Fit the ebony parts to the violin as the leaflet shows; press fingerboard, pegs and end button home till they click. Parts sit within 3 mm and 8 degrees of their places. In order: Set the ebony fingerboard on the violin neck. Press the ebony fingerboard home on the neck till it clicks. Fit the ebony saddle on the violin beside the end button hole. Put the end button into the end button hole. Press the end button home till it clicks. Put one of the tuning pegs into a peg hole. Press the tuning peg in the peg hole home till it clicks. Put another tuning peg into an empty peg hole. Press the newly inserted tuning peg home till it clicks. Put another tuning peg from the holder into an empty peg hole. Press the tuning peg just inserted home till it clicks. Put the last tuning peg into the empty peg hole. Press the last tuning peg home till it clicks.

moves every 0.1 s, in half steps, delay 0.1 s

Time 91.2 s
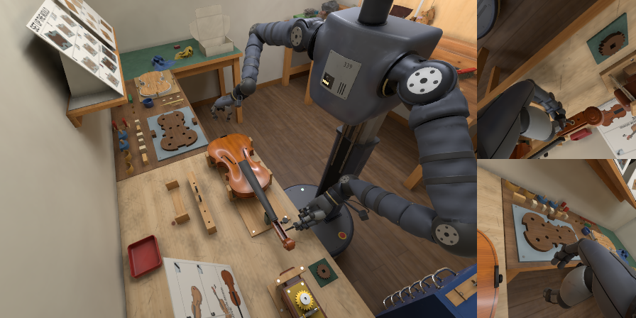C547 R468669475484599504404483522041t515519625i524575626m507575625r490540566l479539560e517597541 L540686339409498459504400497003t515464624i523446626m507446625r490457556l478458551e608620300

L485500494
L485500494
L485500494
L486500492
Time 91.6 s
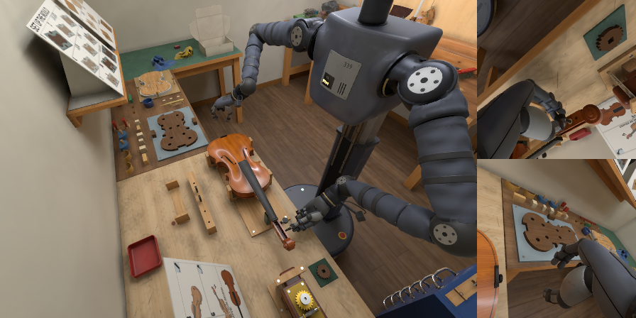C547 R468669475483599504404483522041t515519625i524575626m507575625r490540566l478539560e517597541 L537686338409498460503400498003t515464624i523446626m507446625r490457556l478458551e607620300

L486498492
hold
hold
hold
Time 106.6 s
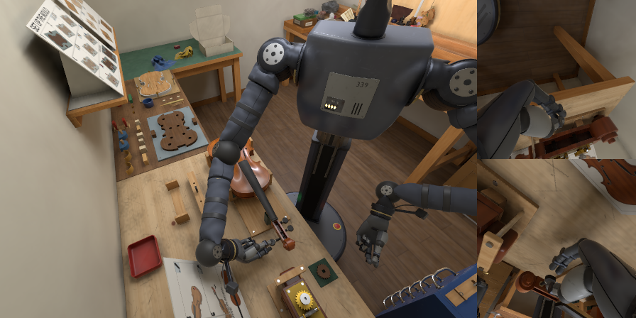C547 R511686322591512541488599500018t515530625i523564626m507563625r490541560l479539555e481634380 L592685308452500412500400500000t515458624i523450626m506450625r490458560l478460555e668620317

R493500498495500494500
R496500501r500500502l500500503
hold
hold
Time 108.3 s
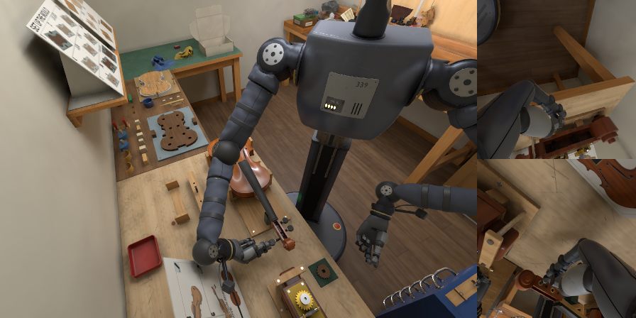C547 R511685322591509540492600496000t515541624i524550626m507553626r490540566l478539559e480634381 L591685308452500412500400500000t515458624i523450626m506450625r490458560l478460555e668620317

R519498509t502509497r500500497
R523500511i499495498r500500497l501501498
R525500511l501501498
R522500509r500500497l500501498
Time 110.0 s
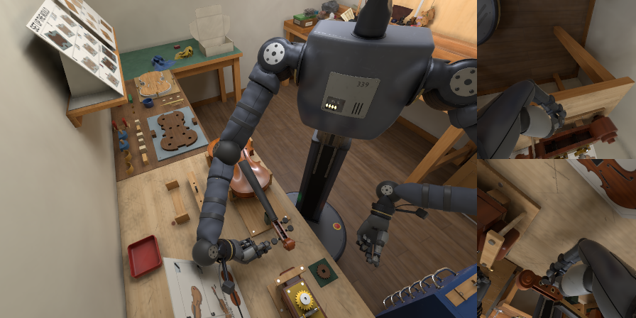C547 R510685321591509541492600496000t515543623i524549625m506551625r490542556l478542551e481634379 L592685308452500412500400500000t515458624i523450626m506450625r490458560l478460555e668620317

Rr500501500
hold
hold
hold
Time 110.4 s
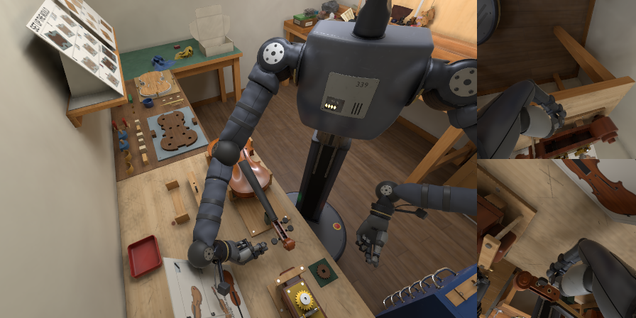C547 R508685321591509541492600496000t515543623i524549625m506551625r490543556l478542551e480633378 L591685308452500412500400500000t515458624i523450626m506450625r490458560l478460555e668620317

Rt501501500i499499500m500499500r500500499
R500500497r500499501l501499501
R500500497r500499503l501499502
Rt501503499m500498499r500499503l501498503
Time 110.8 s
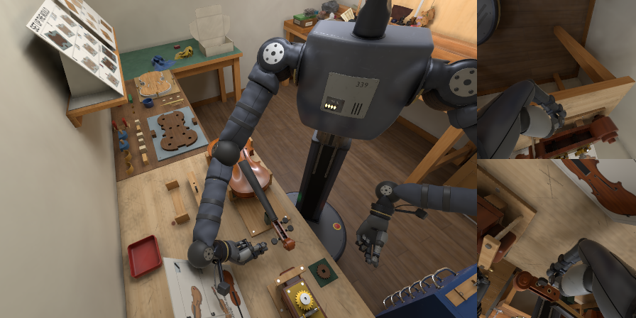C547 R508685321591509540492600496000t515542624i524550626m506551625r490543556l478542551e481633378 L591685308452500412500400500000t515458624i523450626m506450625r490458560l478460555e668620317

Rt501504499i500498499r500499503
R500500500l500499502
hold
R492494503498500504500t501501499i500500499m500500499r500500501
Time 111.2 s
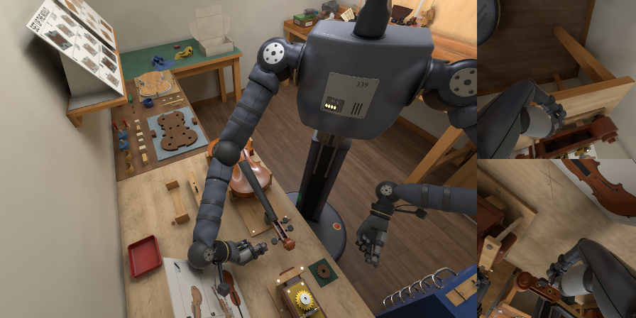C547 R508685321591509540492600496000t515542624i524550625m506551625r490542560l479540554e481632378 L591685308452500412500400500000t515458624i523450626m506450625r490458560l478460555e668620317

R476484508494500512500t500493500i500508500m500508500r500500502l500500502
R450472517487500527500t500484501i500517501m500517501r500498504l500499504
R427456526481500539500t500482501i501519501m500518501
R416450537477500547500i500514500m500513500r500499503l501499503e423474581
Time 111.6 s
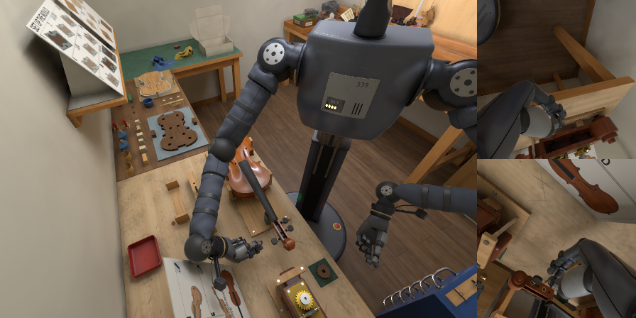C547 R502682322589521540481598491006t515536624i524557625m506558625r490541562l478540556e475632384 L591685308452500412500400500000t515458624i523450626m506450625r490458560l478460555e668620317

R410450546475500551500r500500502
R415460560475498553500t500497500
R423472574475498553500r500500501
R428482588475500553500
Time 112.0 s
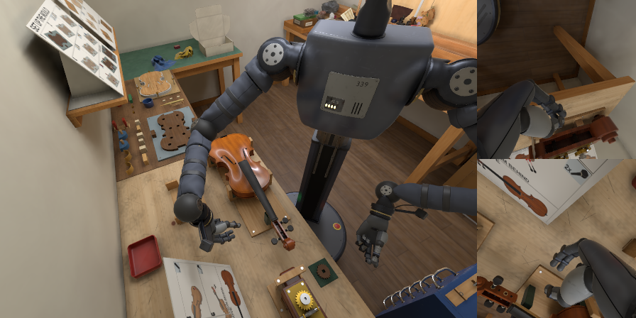C547 R482674333573560532445580475032t515524625i524571625m506571625r490540565l479539559e459626405 L591685308452500412500400500000t515458624i523450626m506450625r490458560l478460555e668620317

R431488595475500553500
R432490597475500553500
R434492596475500553500
R435496595475498553500
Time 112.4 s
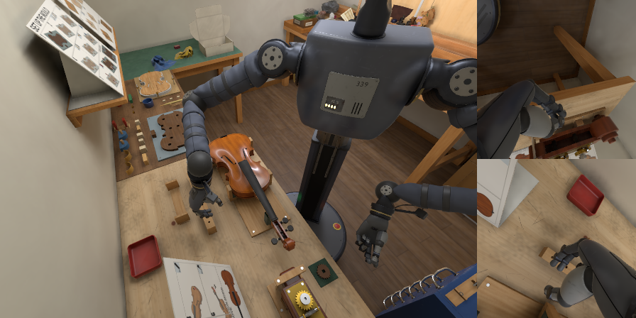C547 R465672353541590518418544464033t515523625i524571625m506571625r490540566l479539559e451614434 L591685308452500412500400500000t515458624i523450626m506450625r490458560l478460555e668620317

R439500592476498552500
R446504585478500548500
R453510572481500541500
R465512553485500531500
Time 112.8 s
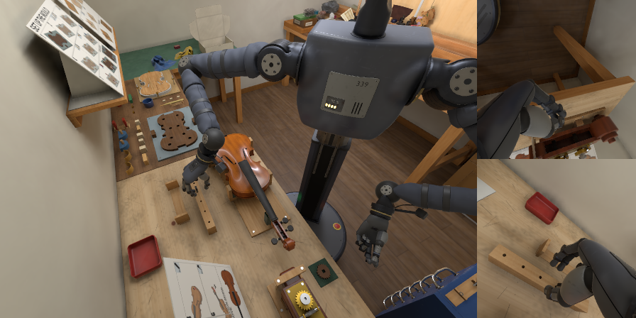C547 R451672373502600501409502459033t515523625i524571625m506571625r490540566l479539559e449591454 L591685308452500412500400500000t515458624i523450626m506450625r490458560l478460555e668620317

R476512535491500522500
R487508519495500514500
hold
R498500501
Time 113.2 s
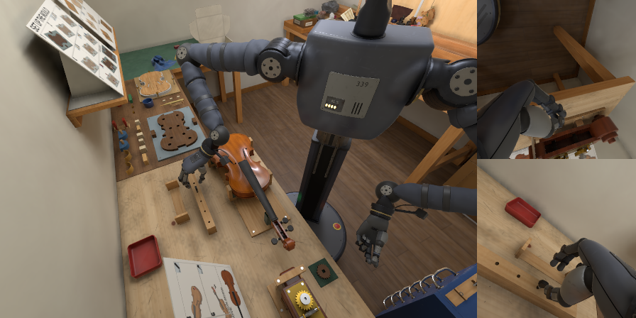C547 R445675381484599493411483459033t515523625i524571625m506571625r490540566l479539559e449585456 L591685308452500412500400500000t515458624i523450626m506450625r490458560l478460555e668620317

hold
hold
R500514500t500506500i500495500m500495500
R501526502
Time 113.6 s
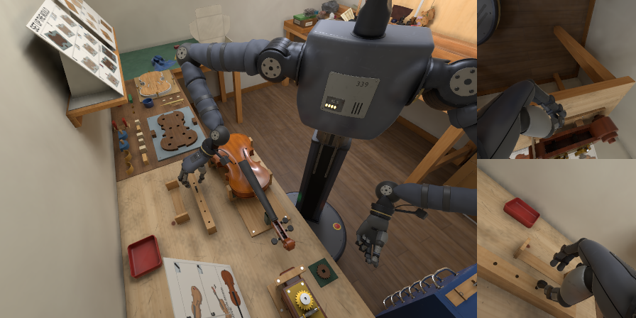C547 R444675382484598493411482459033t515523625i524571625m506571625r490540566l479539559e449585456 L591685308452500412500400500000t515458624i523450626m506450625r490458560l478460555e668620317

R502536503t500506500i500495500m500495500
R501540502499502498500t500506500i500495500m500495500
R502532499i500495500m500495500
R502518499500500500500t500505500i500494500m500495500
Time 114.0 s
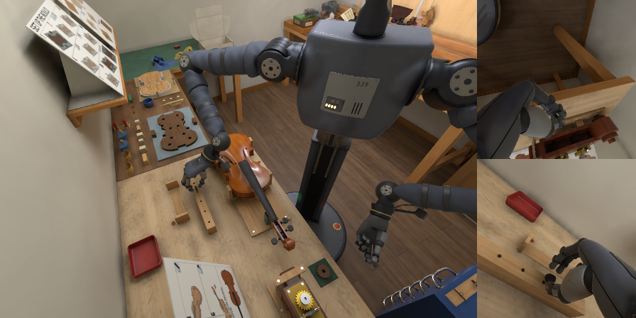C547 R445683382485599493410483460019t515530625i524564626m506564625r490540566l479539559e450592456 L591685308452500412500400500000t515458624i523450626m506450625r490458560l478460555e668620317

R500508500t500505500i500494500m500495500
Rt500505500i500494500m500495500
Rt500506500i500494500m500495500
Rt500506500i500494500m500495500
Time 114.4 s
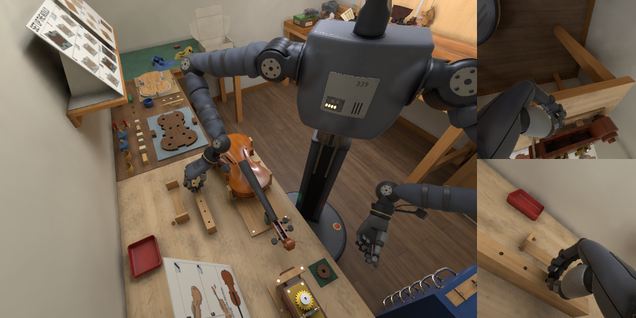C547 R445685382484599493410483460007t515536625i524557626m506558625r490540566l479539559e450594456 L591685308452500412500400500000t515458624i523450626m506450625r490458560l478460555e668620317

R500500500t500502499i499498499m500499499
Rt501511496i498495498m500496498r500501499l500501499
Rt502519492i497492496m500493496r500500497l500500498
Rt503525490i498489496m499490495l501500497
